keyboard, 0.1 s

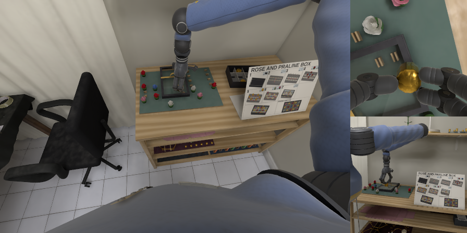R 32 615 622, 0 100 0, -28 0 -96, 24, tips 0 -25 158, 15 22 160, -15 22 160. Base. Head -6 57. Camera 717, 0 84 55, 100 0 0

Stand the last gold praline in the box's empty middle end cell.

> d22 w10 q2 x15
